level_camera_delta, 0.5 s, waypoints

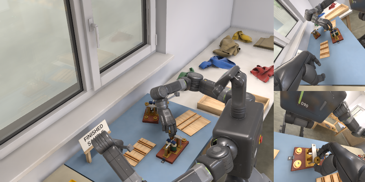R 139 1067 1232, 0 100 -1, 39 -1 -92, 27, tips 15 26 124, 22 71 126, 6 65 125, -10 40 66, -21 39 60. L -117 976 952, 0 100 1, -25 1 -97, 17, tips 15 -24 124, 15 -69 126, 7 -43 74, -10 -40 66, -21 -40 59. Base. Camera 1167, -2 54 84, 100 4 0

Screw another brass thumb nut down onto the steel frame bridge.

R504501504502586500474t502529489i500482495m500487493r500500496l501500497 L502499502500500500501t500500500i500500500m500500499r500500500l500500500 B500500500
